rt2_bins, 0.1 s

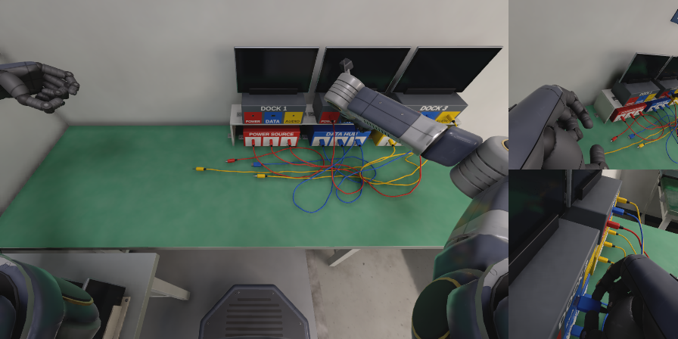R 636 -323 946, 45 -1 -89, -1 -100 1, 5, tips 17 33 106, 18 60 108, 6 45 63, -11 43 56, -22 41 51. L 478 385 1140, -16 -82 -56, -98 19 0, 12, tips 18 -28 107, 17 -66 108, 6 -43 74, -10 -40 66, -21 -39 59. Base. Head 0 54. Camera 104 1 1407, 59 0 -81, 0 -100 0

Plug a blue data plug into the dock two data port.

0 129 128 128 130 128 127 255 128 128 128 128 128 128 128 128 128 128 128 128 128 128 128 128 128 128 128 128 128 224 128 128 128 128 128 128 128 128 128 128 128 128 128 128 128 128 128 128 128 128
